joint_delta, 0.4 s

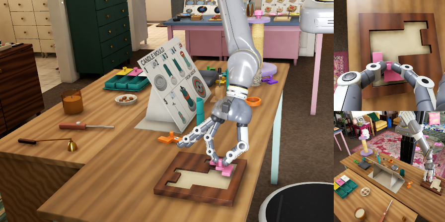R joints -27 71 37 109 49 -31 6, 348 531 57, 15 46 -88, 99 -13 10, 7, tips 0 -17 176, 30 118 163, 0 13 178, -30 119 161. Torso joints 887. Base. Camera 115 1490 613, 35 -86 -38, -93 -35 -6

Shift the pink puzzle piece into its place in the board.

R458450464464553582445493t500513495i500487509m500480491r500488508 B500500500
